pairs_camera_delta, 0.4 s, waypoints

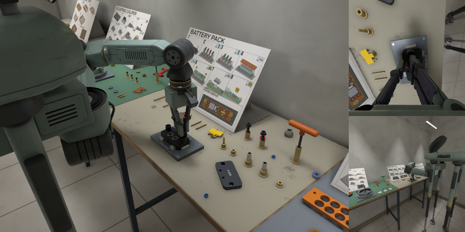R 26 37 905, 5 85 52, -90 27 -34, 13. Base. Camera 572, -5 -85 -52

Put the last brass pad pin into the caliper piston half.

position x=+24 y=-29 z=-22 grip=+7 | base forward=+0 left=+0 turn_left=+0.0
